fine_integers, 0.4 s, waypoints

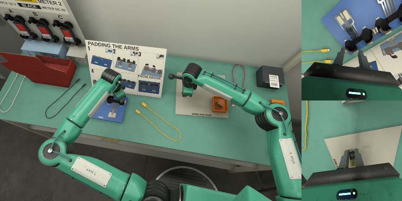R 606 184 78, -1 0 -100, 99 12 -1, 17. L 513 536 76, -1 0 -100, 69 73 -1, 40. Base. Camera 145 272 996, 38 9 -92, 20 -98 -1
60577,18413,7773,-20813,-23415,128,1750,51321,53578,7570,-11568,-29117,31,3952,0,0,0

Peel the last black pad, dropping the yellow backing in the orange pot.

60577,18413,7973,-20878,-23305,95,1581,51321,53578,7970,-12070,-28901,61,3952,-3,-20,-3
